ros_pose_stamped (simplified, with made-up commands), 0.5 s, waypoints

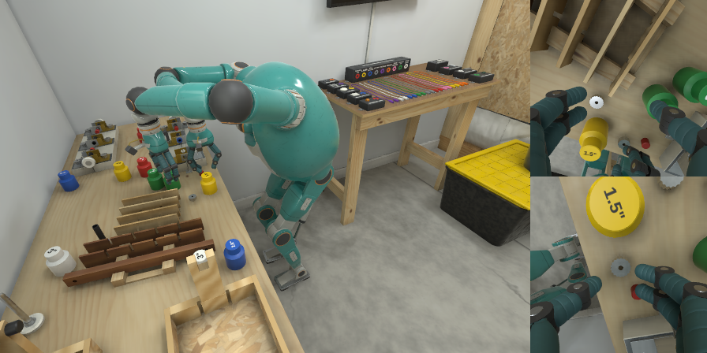R 351 126 919, 0 -1 -100, 99 -16 0, 34, tips 0 -26 145, 12 25 147, -12 25 147. L 485 199 977, 0 0 -100, 36 -93 1, 65, tips 0 41 145, 12 -40 147, -12 -41 147. Base. Camera 434 991 1443, -27 -77 -57, -92 38 -7
right_pose: {position: {x: 0.3511, y: 0.1265, z: 0.9194}, orientation: {x: 0.762, y: 0.647, z: 0.000, w: 0.003}}
right_gripper: {position: 0.0337}
right_thumb: {thumb_x: 0.0000, thumb_y: -0.0261, thumb_z: 0.1454}
right_index: {index_x: 0.0115, index_y: 0.0246, index_z: 0.1465}
right_middle: {middle_x: -0.0115, middle_y: 0.0248, middle_z: 0.1468}
left_pose: {position: {x: 0.4853, y: 0.1986, z: 0.9770}, orientation: {x: 0.983, y: 0.182, z: 0.001, w: 0.003}}
left_gripper: {position: 0.0646}
left_thumb: {thumb_x: 0.0000, thumb_y: 0.0411, thumb_z: 0.1450}
left_index: {index_x: 0.0115, index_y: -0.0402, index_z: 0.1466}
left_middle: {middle_x: -0.0115, middle_y: -0.0411, middle_z: 0.1469}
base: {forward: 0.0000, left: 0.0000, turn_left: 0.000}

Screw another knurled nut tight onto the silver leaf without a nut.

right_pose: {position: {x: 0.3521, y: 0.1280, z: 0.8792}, orientation: {x: 0.765, y: 0.644, z: 0.001, w: 0.004}}
right_gripper: {position: 0.0334}
right_thumb: {thumb_x: 0.0000, thumb_y: -0.0258, thumb_z: 0.1456}
right_index: {index_x: 0.0115, index_y: 0.0250, index_z: 0.1471}
right_middle: {middle_x: -0.0115, middle_y: 0.0247, middle_z: 0.1469}
left_pose: {position: {x: 0.4858, y: 0.1981, z: 0.9776}, orientation: {x: 0.984, y: 0.181, z: 0.002, w: 0.001}}
left_gripper: {position: 0.0645}
left_thumb: {thumb_x: 0.0000, thumb_y: 0.0413, thumb_z: 0.1450}
left_index: {index_x: 0.0115, index_y: -0.0400, index_z: 0.1464}
left_middle: {middle_x: -0.0115, middle_y: -0.0408, middle_z: 0.1469}
base: {forward: 0.0001, left: 0.0001, turn_left: 0.000}
